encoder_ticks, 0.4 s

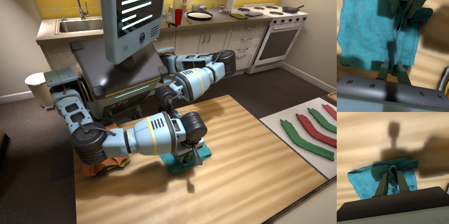R joints 130 4 -88 75 -81 94 -100, 532 36 49, -7 1 -100, -15 -99 0, 24. L joints 147 23 -102 126 92 -76 93, 407 49 44, 20 -3 -98, -16 -99 0, 22. Torso joints 271. Base. Camera 781 -255 648, -58 45 -68, 59 81 4
3533,2094,1042,2899,1123,3118,905,24,3715,2310,886,3482,3096,1179,3106,22,271,0,0,2048

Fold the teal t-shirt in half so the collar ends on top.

3533,2095,1042,2899,1122,3119,905,16,3715,2309,886,3481,3096,1178,3106,16,271,0,0,2048
